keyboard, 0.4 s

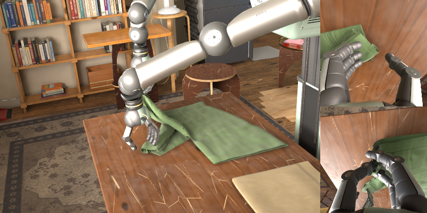R -114 598 1514, 0 100 0, 96 0 28, 0, tips 0 0 140, 23 -6 140, 0 16 148, -23 -3 141. L -117 689 1229, 8 100 4, -88 10 -46, 50, tips 0 35 145, 23 -33 147, 0 -33 147, -23 -33 147. Base. Camera 1509, -3 41 91, 100 8 0

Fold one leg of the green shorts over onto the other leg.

L> a3 f19 w1 i2 e3 l4
